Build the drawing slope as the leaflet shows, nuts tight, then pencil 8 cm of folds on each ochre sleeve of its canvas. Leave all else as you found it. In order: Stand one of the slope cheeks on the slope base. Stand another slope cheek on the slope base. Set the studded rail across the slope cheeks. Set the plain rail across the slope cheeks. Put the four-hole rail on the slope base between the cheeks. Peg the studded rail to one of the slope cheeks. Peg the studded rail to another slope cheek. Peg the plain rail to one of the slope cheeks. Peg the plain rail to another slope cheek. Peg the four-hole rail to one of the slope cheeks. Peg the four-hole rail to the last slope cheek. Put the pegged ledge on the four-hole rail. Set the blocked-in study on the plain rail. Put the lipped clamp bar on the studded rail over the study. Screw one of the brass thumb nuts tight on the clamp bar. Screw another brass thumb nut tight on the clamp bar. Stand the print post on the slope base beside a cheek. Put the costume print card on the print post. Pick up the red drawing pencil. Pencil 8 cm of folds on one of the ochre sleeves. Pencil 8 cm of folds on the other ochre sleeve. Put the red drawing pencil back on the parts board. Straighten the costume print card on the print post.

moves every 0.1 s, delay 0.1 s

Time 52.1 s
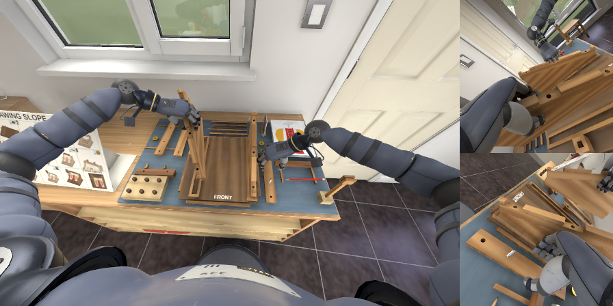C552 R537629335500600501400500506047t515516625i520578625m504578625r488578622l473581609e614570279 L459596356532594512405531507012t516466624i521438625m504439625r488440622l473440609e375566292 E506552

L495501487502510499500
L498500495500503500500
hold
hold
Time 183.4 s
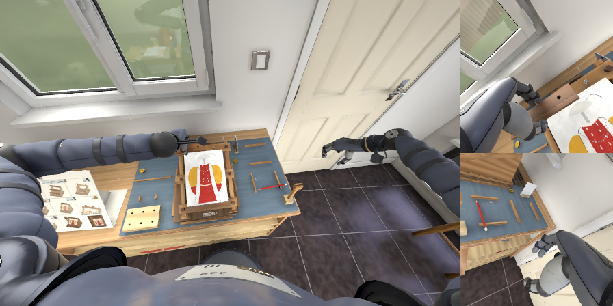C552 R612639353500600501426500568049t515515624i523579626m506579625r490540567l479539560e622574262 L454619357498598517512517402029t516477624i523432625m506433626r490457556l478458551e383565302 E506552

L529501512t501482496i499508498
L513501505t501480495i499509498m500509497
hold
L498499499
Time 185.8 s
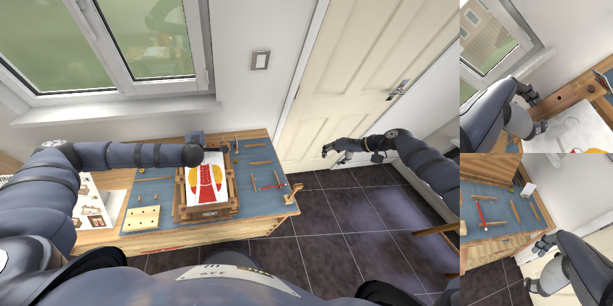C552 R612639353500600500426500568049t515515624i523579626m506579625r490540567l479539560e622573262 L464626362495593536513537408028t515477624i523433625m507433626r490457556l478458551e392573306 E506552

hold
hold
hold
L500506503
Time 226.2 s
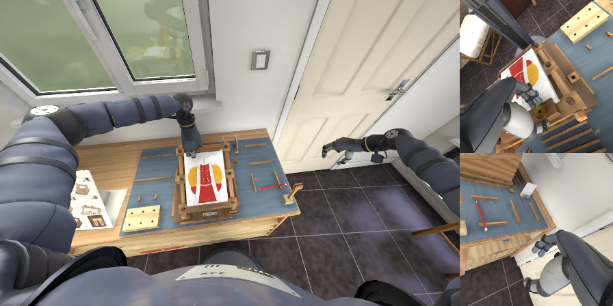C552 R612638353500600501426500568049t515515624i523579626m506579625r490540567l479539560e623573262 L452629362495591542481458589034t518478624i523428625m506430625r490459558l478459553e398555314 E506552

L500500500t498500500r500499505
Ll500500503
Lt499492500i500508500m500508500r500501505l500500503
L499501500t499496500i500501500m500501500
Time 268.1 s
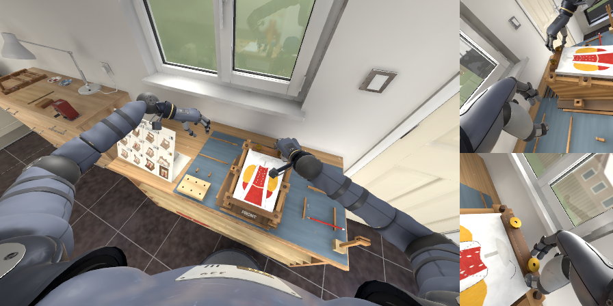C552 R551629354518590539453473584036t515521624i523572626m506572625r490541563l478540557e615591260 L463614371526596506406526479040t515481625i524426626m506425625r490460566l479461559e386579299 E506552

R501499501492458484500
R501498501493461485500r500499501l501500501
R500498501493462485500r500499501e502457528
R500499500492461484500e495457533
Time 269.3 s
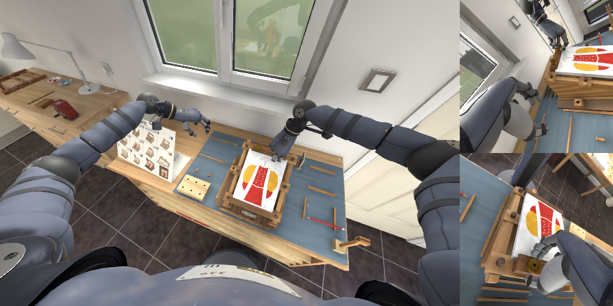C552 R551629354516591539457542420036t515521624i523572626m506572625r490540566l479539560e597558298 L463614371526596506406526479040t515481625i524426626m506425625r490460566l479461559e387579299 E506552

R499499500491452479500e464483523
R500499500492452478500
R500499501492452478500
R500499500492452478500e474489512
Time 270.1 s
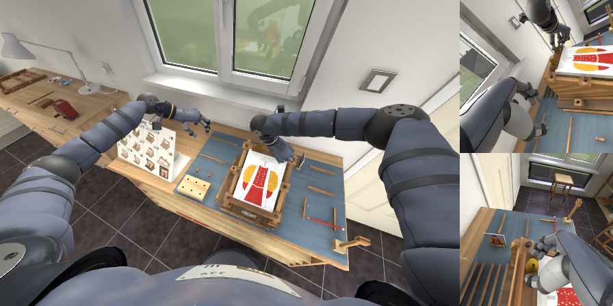C552 R552629354517591539580511441036t515521624i523572626m506572625r490540566l479539560e578550309 L463614371526596506406527479040t515481625i524426626m506425625r490460566l479461559e387579299 E506552

hold
R500501500t500504500i500495500m500497500
Rt500511500i500494500m500489500
Ri500493499
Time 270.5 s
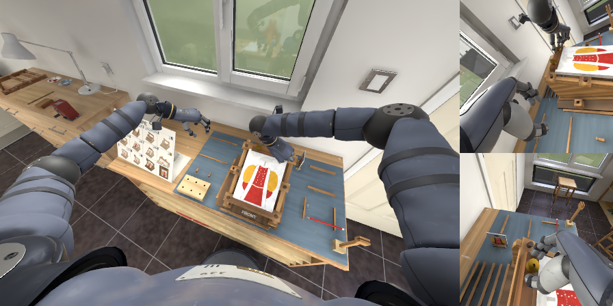C552 R551630354516591539580511441032t515523624i523570626m506571625r490540566l479539560e578550309 L463614371526596506406526479040t515481625i524426626m506425625r490460566l479461559e387579299 E506552

Rt500505500i500493500m500495500
Rt501506498i500496499m500498499
Rt502519493i499492497m500492496r500500497l500501498
Rt503529489i498488495m499487494l501500497
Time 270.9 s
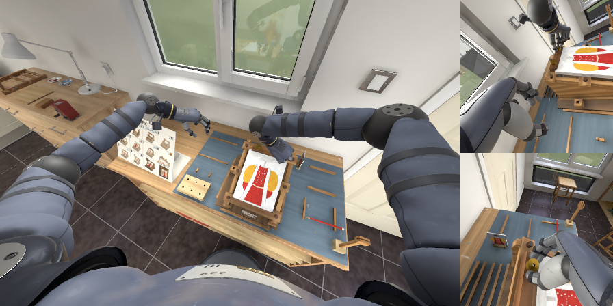C552 R551630354517591539580511441021t515528625i524564626m506565626r490540566l479539560e578550309 L463614371526596506406526479040t515481625i524426626m506425625r490460566l479461559e387579299 E506552

Rt502521493i499491497m499490496r500500497l501501497
R501500499501501500500r500500497l501501497
R501500500502507503500r500500497
R501501500503516507500r500500497l500500498
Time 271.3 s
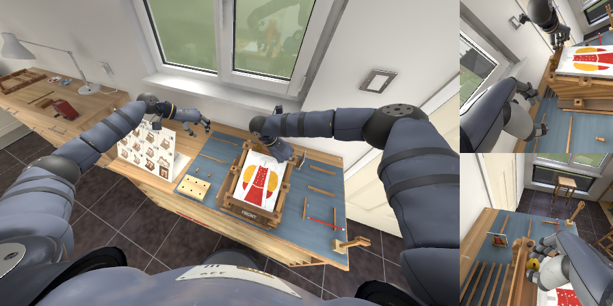C552 R552630354517590539580511441019t515530624i524563625m505564625r490540563l479540556e578550309 L463614371526596506406526479040t515481625i524426626m506425625r490460566l479461559e387579299 E506552

R501501500505529513500t502519494i498492498m500491496r500500497l500500498
R501501500507539517500t502520493l500500498
R501501500508544519500t502521493i498491498m500490496r500501497l500501498e519508492
R501501500508545520500t502524491i498489496m500489495l500501498
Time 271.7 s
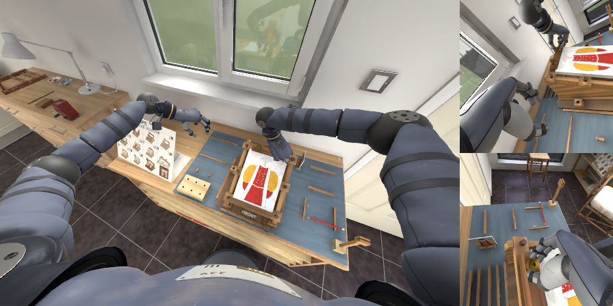C552 R552630354517590539538531413019t515530624i524563625m505564625r490540559l479540553e585554306 L463614371526596506406527479040t515481625i524426626m506425625r490460566l479461559e387579299 E506552

R501501500508546521500t503526490i498488496m500488495
R501501500508546521500t503525491i498489496r499501499l500501498e534509479
R500501500508545520500
R500501500509545520500
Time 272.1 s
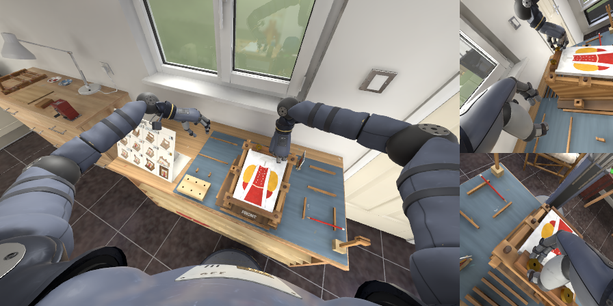C552 R552630354517591539473542413018t514530624i524563625m505564625r490541557l478541552e594557300 L463614371526596506406526479040t515481625i524426626m506425625r490460566l479461559e387579299 E506552

R500501500509545520500r500501499e536510469
R500501500509545520500
R500501500509546520500t503524491m500489495r500501499
R500501500509545520500e527505468
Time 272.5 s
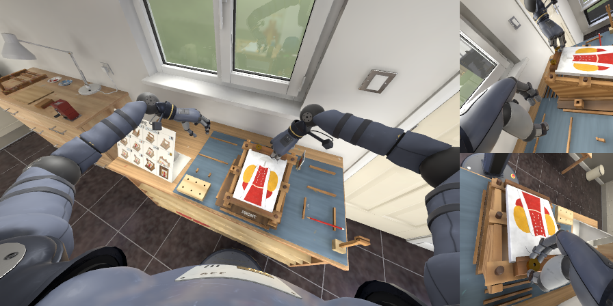C552 R552630354517591539415533459018t514530624i523563625m505564625r490542556l478542551e609562288 L463614371526596506406526479040t515481625i524426626m506425625r490460566l479461559e387579299 E506552

R500501501508542519500
R500501500508539518500e516517471
R499501500508537517500e510533469
R499501500507536516500e502545469
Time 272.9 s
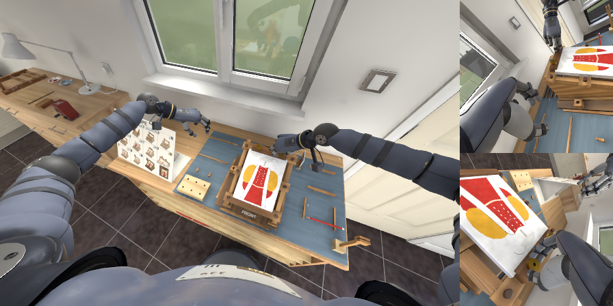C552 R552630354516591539405504531018t515530624i523563625m505564624r490543556l478542550e619570271 L463614371526596506406526479040t515481625i524426626m506425625r490460566l479461559e387579299 E506552

R500501501507537516500e495549471
R500501501507539516500
R500501501508541517500
R500501501509544518500
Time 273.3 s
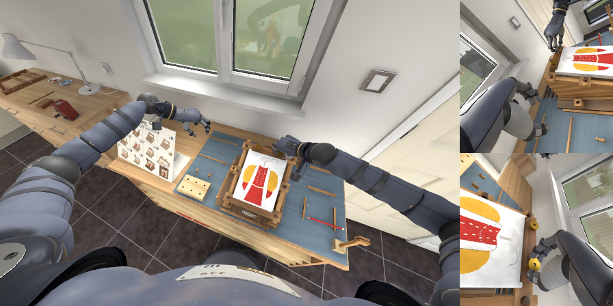C552 R552630354515591538439478576018t515530624i523563625m505564624r490543556l478542550e615590260 L463614371526596506406526479040t515481625i524426626m506425625r490460566l479461559e387579299 E506552

R500501501509546518500
R500501501509547519500
R500500501508545518500
R500500500505529511500
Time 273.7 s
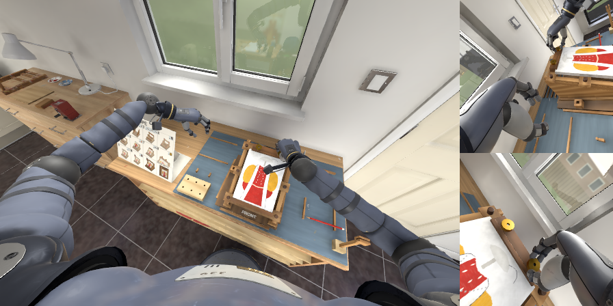C552 R551630354515591539499460592018t514530624i524563625m506564624r490543556l478542550e602607256 L463614371526596506406526479040t515481625i524426626m506425625r490460566l479461559e387579299 E506552

R500501500502512503500t506525491m500487495
hold
R502500500
R501500501500500500500t509524492
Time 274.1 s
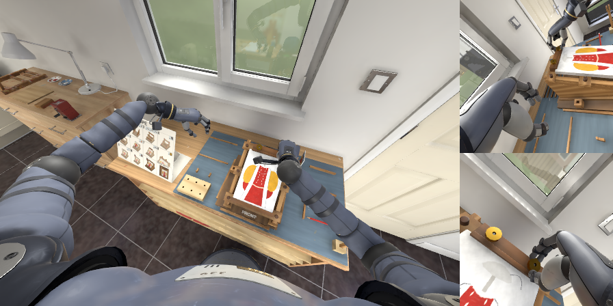C552 R552630354516590540527457586018t511531624i524563625m506565625r490543556l478542550e592614256 L463614371526596506406526479040t515481625i524426626m506425625r490460566l479461559e387579299 E506552

hold
hold
hold
R501499500499495498500t507519494i498492498m500491497e509494501
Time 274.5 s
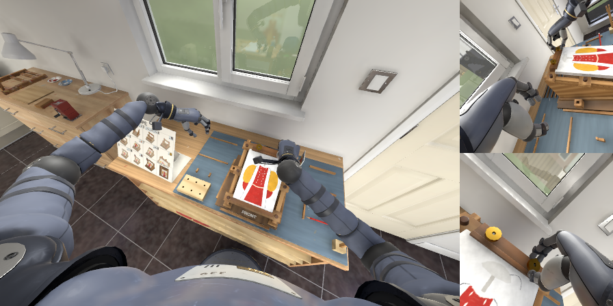C552 R552630354516590540527457586018t512530624i524562625m506565625r490543556l478542550e592614256 L463614371526596506406526479040t515481625i524426626m506425625r490460566l479461559e387579299 E506552

R501498499498489495500t503507498i499497499m500496499
R500498499497483493500t499499500i500501500m500501500
R500498499496478491500t499498500i500502500m500502500
R500499499496475490500t498498500i500503500m500503500
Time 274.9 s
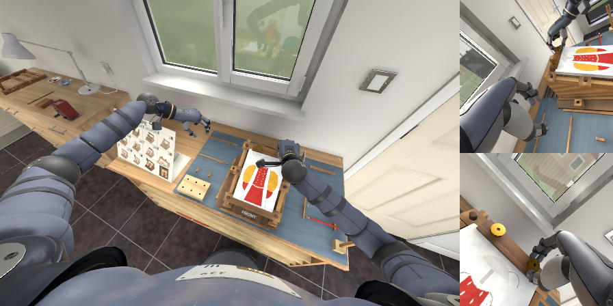C552 R552630354517590539510459591021t514529624i524564625m506565625r490543556l478542550e598610256 L463614371526596506406526479040t515481625i524426626m506425625r490460566l479461559e387579299 E506552

R500499500496476490500t499497500i500504500m500504500
R500499500497486494500t500494500i500506500m500505500r500499502l500499501
R500500500499495499500t502493500i500505500r500498506l501498505
Rt502496500i500504500r500499505l500498504
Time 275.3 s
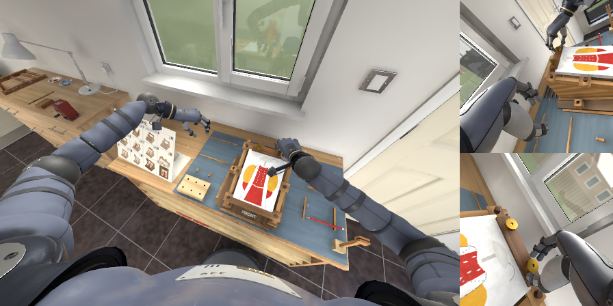C552 R551629354516590539476465591032t513523624i524569625m506570625r490542557l478541551e608601257 L463614371526596506406526479040t515481625i524426626m506425625r490460566l479461559e386579299 E506552

R500500500500500500500t502499500r500499503l501499506
Rt501506500i500497500m500496500r500499506l500499505
Rt501509500i500492500m501492500
R500501500t501511498i500496500m500496499r500500503
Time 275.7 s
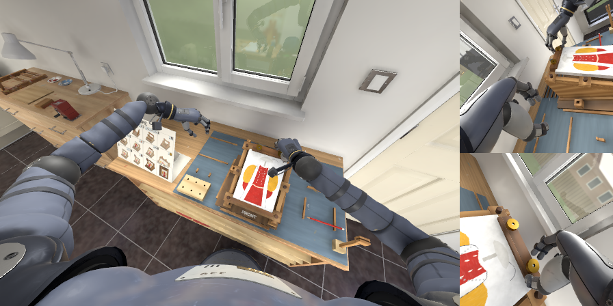C552 R552629354516590539476465590032t515523624i524570625m506570625r490540564l478539558e608601257 L463614371526596506406526479040t515481625i524426626m506425625r490460566l479461559e387579299 E506552

Rt500502500m500498500r500500501
Rt500498500i500496500m500496500
Ri500496501m500496501
Ri500496500m500498500
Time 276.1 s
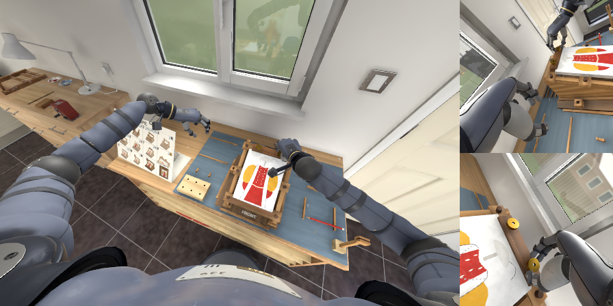C552 R552630354516590539476465590024t515526624i524565625m506565625r490540566l478539559e608601257 L463614371526596506406526479040t515481625i524426626m506425625r490460566l479461559e387579299 E506552

Rt501510498i499497499m500496498
Rt502522494i499492497m500491496r500500497l501501498
Rt502524493i498491497m500490496
R500500500t502525492i498489496m499488495r500500497l501501497
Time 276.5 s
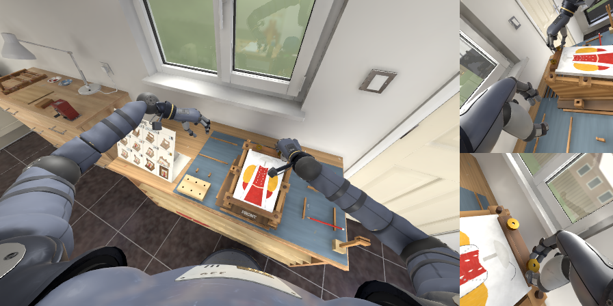C552 R551630354516591539476465590020t516528624i524563625m507563625r490540564l479540558e608601257 L463614371526596506406526479040t515481625i524426626m506425625r490460566l479461559e387579299 E506552

R500500501501504501500r500500497
R500501501502510504500t501523492r500500497l501500498e491509500
R501501501503518508500m500490495r500500497l500500498
R501501501504524511500t502521493i499492497m500490496r500500497l500500498
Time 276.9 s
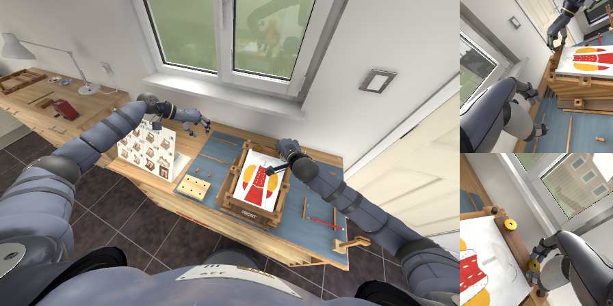C552 R552630354516591539492461592018t514529624i523562624m506563625r490540561l479540555e604606256 L463614371526596506406526479040t515481625i524426626m506425625r490460566l479461559e387579299 E506552

R501501501505528512500t504523492i499491497m500488495l500500498
R501501500505530512500t506524491m499486494r500501497l500501498
R501501500504523509500t508525491l500501498e471517503
R500501500502511504500l500501498
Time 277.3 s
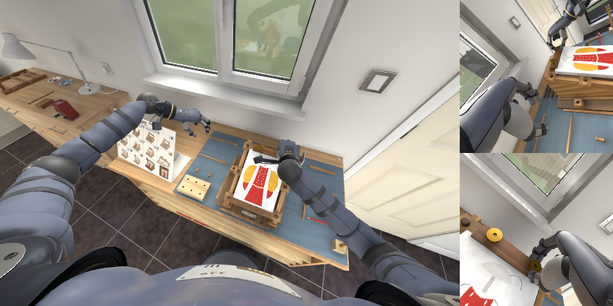C552 R552630354516590540534457584017t511530623i523560624m506565625r490541557l478541552e590616256 L463614371526596506406526479040t515481625i524426626m506425625r490460566l479461559e387579299 E506552

Rt509523492r500501499
R501501500i499494498l500501499
hold
Rt509522492r499502499
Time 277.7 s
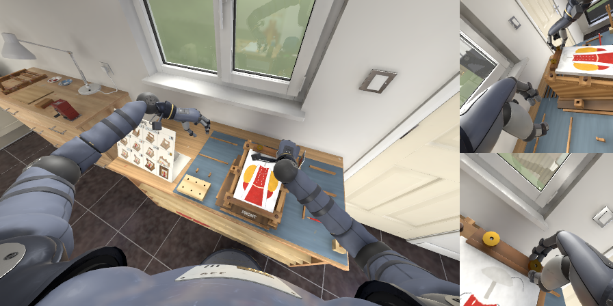C552 R552630354516590540536457583017t512530623i523560624m506565625r490541556l478542551e589616257 L463614371526596506406526479040t515481625i524426626m506425625r490460566l479461559e387579299 E506552

Rt505511497i499497499m500492497r500501500
R500500500t499500500i499500500m500499500r500499500
Rt499499500i500502500m500501500
Rt500498500i500503500m500503500r500499500
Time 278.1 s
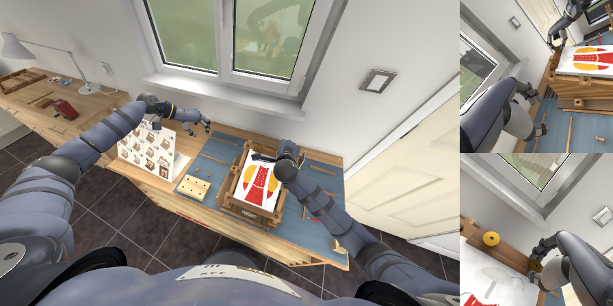C552 R552630354517590540536457583020t511528624i523560624m507566625r490542556l478542551e589616257 L463614371526596506406526479040t515481625i524426626m506425625r490460566l479461559e387579299 E506552

R500499499t501497500i500504500m500504500
R500498499t502492500i500509501m500508500r500499502l500499501
R499493497t502492500i500512501m500506500r500499503l501497503
R497485493t503494501i500510501r500499507l501498506
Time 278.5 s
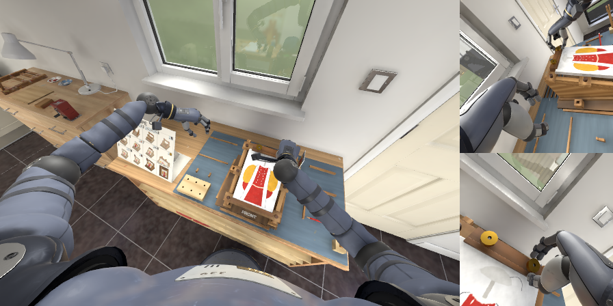C552 R551628354516590539536457583035t512521624i523570625m506573625r490540558l478541552e589616256 L463614371526596506406526479040t515481625i524426626m506425625r490460566l479461559e387579299 E506552

R504481488497500502500i500505500
R516482481491500506500i500501500l500500503
R526486475487500509500i500499500r500500502l500500502
R532490470485499510500r500500502l500500502e530485485
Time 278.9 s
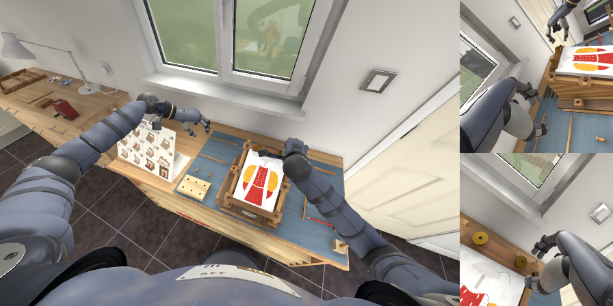C552 R555622347511594532539467586041t514519625i523575625m507574625r490540563l479540557e592615256 L463614371526596506406527479040t515481625i524426626m506425625r490460566l479461559e387579299 E506552

R535494467486499510500e534482478
R536496466487500510500r500500502
R537498465488500510500l500500501
R537500465489500510500
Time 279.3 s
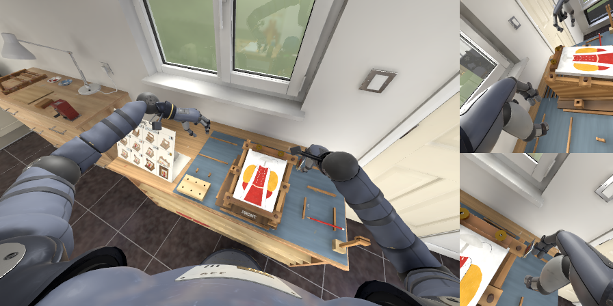C552 R572620330494599510541494591040t514519625i523574625m507574625r490540566l478540559e609605242 L463614371526596506406527479040t515481625i524426626m506425625r490460566l479461559e387579299 E506552

R537503465491500509500r500501500
R537505465493500508500
R536507464495500507500
R535508464496501507500e503483446
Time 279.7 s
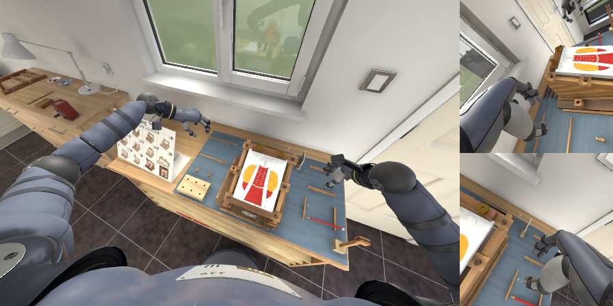C552 R587622313481598499541509591040t514519625i523574625m507574625r490540566l478540559e618593220 L463614371526596506406527479040t515481625i524426626m506425625r490460566l479461559e386579299 E506552

R533510463498501506500e489495446
R531511461500500505500e479501445
R528511458501500505500
R525510456503500504500
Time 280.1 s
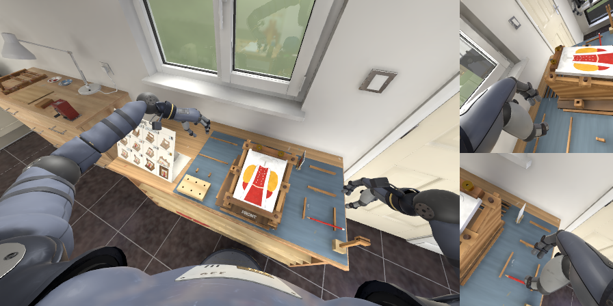C552 R600626296472596499540513591040t514519625i523574625m507574625r490540566l478540559e610593195 L463614371526596506406527479040t515481625i524426626m506425625r490460566l479461559e387579299 E506552

R522511454505500503500
R518512452507499502500
R514515456508499500500e446509462
R509520466508500500500e449514476
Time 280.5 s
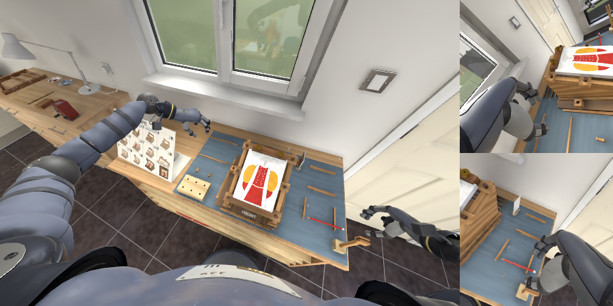C552 R608631277469595509539504592040t514519625i523574625m507574625r490540566l478540559e589594175 L463614371526596506406526479040t515481625i524426626m506425625r490460566l479461559e387579299 E506552

R505518479506500500500e467507486
R502509492e487501494
hold
hold
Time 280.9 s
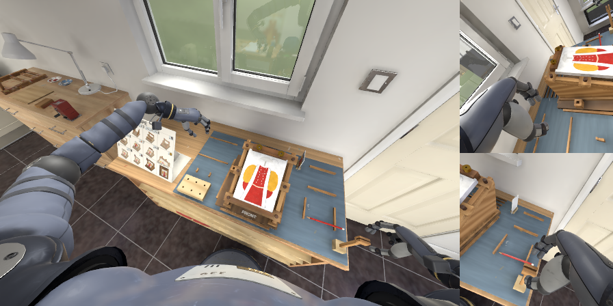C552 R610636271469594514539499592040t514519625i523574625m507574625r490540566l478540559e581596171 L463614371526596506406527479040t515481625i524426626m506425625r490460566l479461559e387579299 E506552

R500500500
R499508500499499500500t501510500i500492500m500492500
R499521500499498500500t501513500i500488500m500488500
R499525500t500513500i500488500m500488500
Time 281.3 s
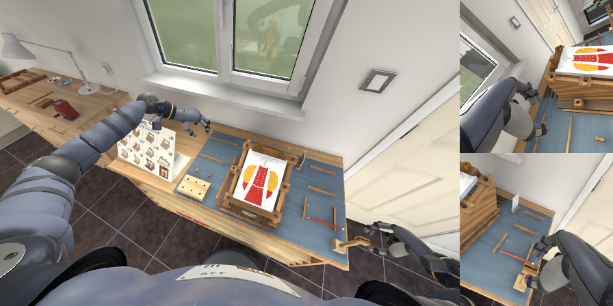C552 R610640271469594512538500593026t515526625i523568626m507568625r490540566l478540559e581597172 L463614371526596506406526479040t515481625i524426626m506425625r490460566l479461559e387579299 E506552

R500519500t500504499i500498500m500498500
R500510500t501516495i499492498m499493497r500500498l501500499
Rt503529488i498486495m499487494r500500497l501500497
Rt504536482i497480492m499481491
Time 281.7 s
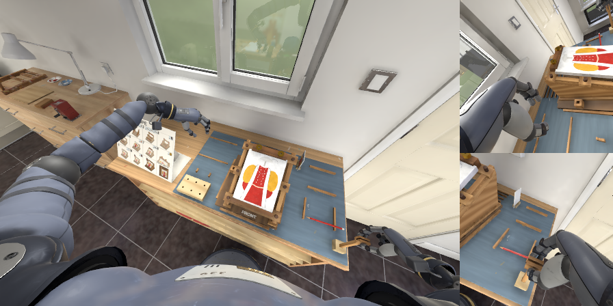C552 R609646271469594512537500593013t515534624i523562625m506562625r490540564l479540558e579598173 L463614371526596506406526479040t515481625i524426626m506425625r490460566l479461559e387579299 E506552

Rr500500497
R500500500t504534483r499500497l500500498
Rt504532484i498482493m499483492l500500498
Rt504530486m499484493r500500497l500500498
Rt503529487i499484494m498485493l500501498
R500498500t503527488i499485494r500501497l500501498
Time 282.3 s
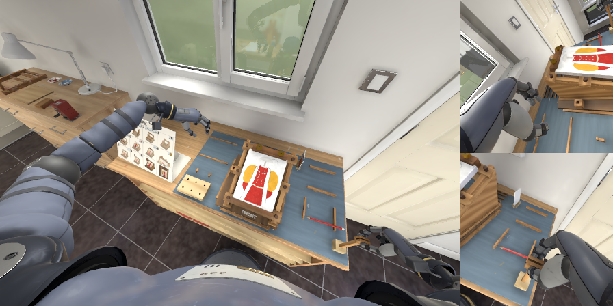C552 R609646271469594512538500593012t515535623i523562625m508562625r490540560l479540554e579598172 L463614371526596506406526479040t515481625i524426626m506425625r490460566l479461559e387579299 E506552

R500495500t503525489i498486495m498486494l500501498
R500486500t503524490m500487494r500501498l500501498
R500473500i498487495r500501498l500501498
R497468508499499501500t502523491m500488495
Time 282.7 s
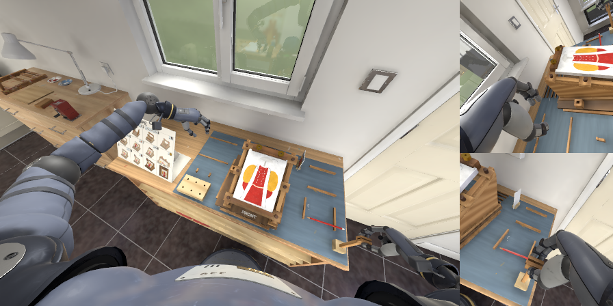C552 R609641271469594513538500593012t515535624i523562625m506562625r490541557l478541552e581596171 L463614371526596506406526479040t515481625i524426626m506425625r490460566l479461559e387579299 E506552

R491471523498498502500r499501499
R485476536498498503500r499502499
R481481543498498504500i498488496
R478482546498497504500
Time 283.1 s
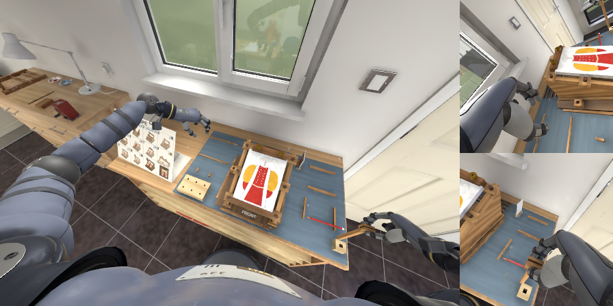C552 R604629283465593509535504594012t515534624i523561625m507562625r490543556l478542551e594597182 L463614371526596506406526479040t515481625i524426626m506425625r490460566l479461559e387579299 E506552

R476482545498497503500
R473481542498498502500
R471480540499499502500
R468478538500499502500
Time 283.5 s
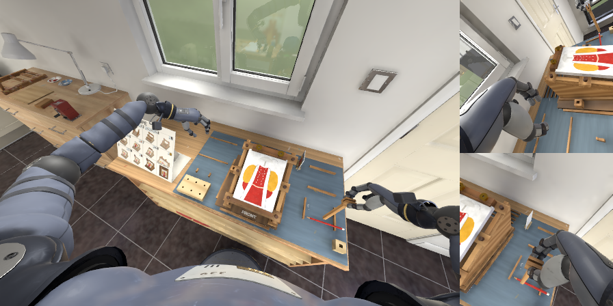C552 R593621302461592505531509595012t515534624i523562625m506562625r490543555l478542551e609597202 L463614371526596506406526479040t515481625i524426626m506425625r490460566l479461559e387579299 E506552

R466477536500498502500
R465476532e517494553
R463475529499499501500e511497555
R460475527e504500557
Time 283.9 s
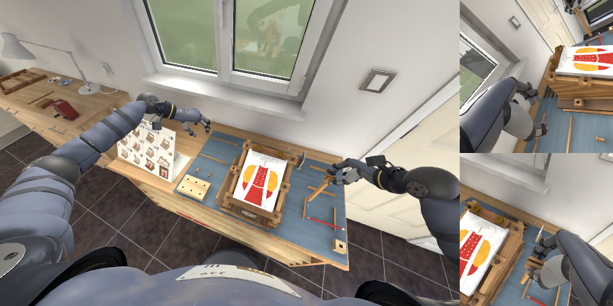C552 R578611317459591503529510595012t515534624i523562625m506562625r490543555l478542551e618595225 L463614371526596506406526479040t515481625i524426626m506425625r490460566l479461559e386579299 E506552

R458476526e495505559
R456478524501499500500e486509560
R455479523501499499500e478509560
R454480522501500499500
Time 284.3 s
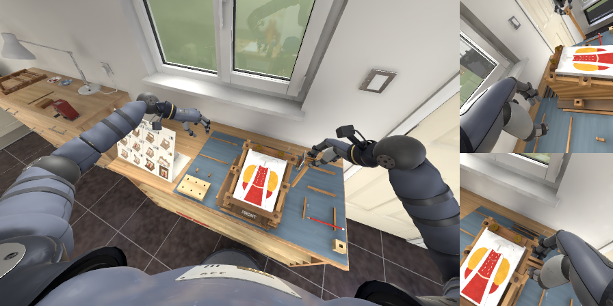C552 R560601328459591502528510595012t515534624i523562625m506562625r490543555l478542551e613598251 L463614371526596506406526479040t515481625i524426626m506425625r490460566l479461559e387578299 E506552

R453483522502500499500
R452486521502500498500
R451489520502501497500
R450493521502501497500
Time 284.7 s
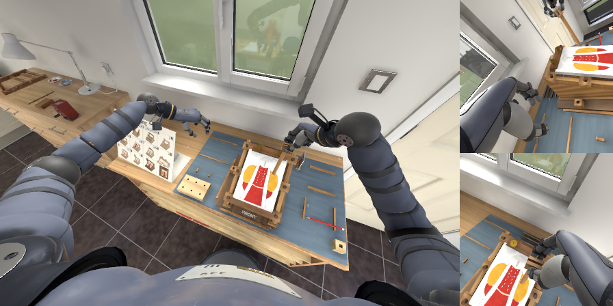C552 R539595338462592504529507595012t515534624i523562625m506562625r490543555l478542551e598599275 L463614371526596506406526479040t515481625i524426626m506425625r490460566l479461559e387579299 E506552

R450497521503501496500
R450501520503501495500
R450506519503501495500
R452512519504501495500
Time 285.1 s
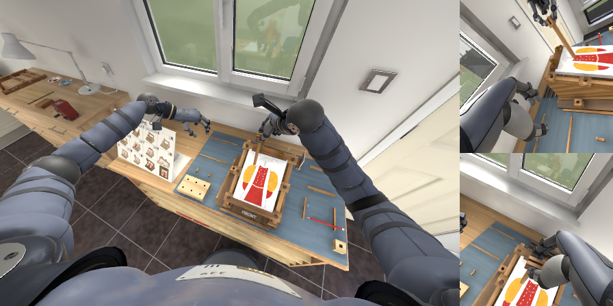C552 R517594347469595508531502595012t515534624i523562625m506562625r490543555l478542551e579597290 L463614371526596506406526479040t515481625i524426626m506425625r490460566l479461559e387579299 E506552

R454519518504501494500e470492519
R458527516505502493500e476490516
R464535514505502493500e476498508
R472543511505502493500e476507500
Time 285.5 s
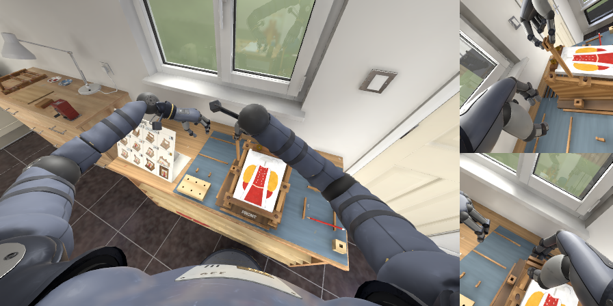C552 R498604355479597514533493594012t515534624i523562625m506562625r490543555l478542551e566594297 L463614371526596506406526479040t515481625i524426626m506425625r490460566l479461559e387579299 E506552

R479549507505503492500e479511496
R486549504505503491500
R492546502505502492500
R497533500504501494500
